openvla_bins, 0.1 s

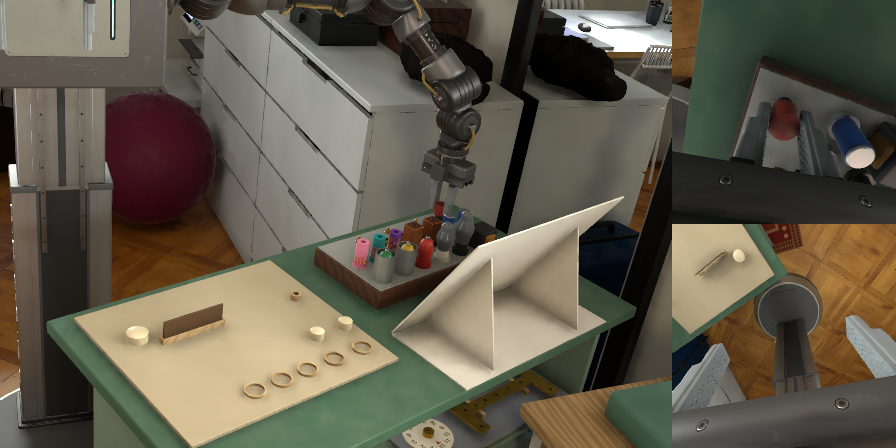R -433 -273 1321, -12 88 46, -93 6 -36, 110. L 235 -39 1987, -13 88 46, 73 40 -55, 26. Base. Camera 925, 12 -88 -46

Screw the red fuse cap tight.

128 128 128 128 128 128 255 128 128 128 125 154 142 0 128 128 128
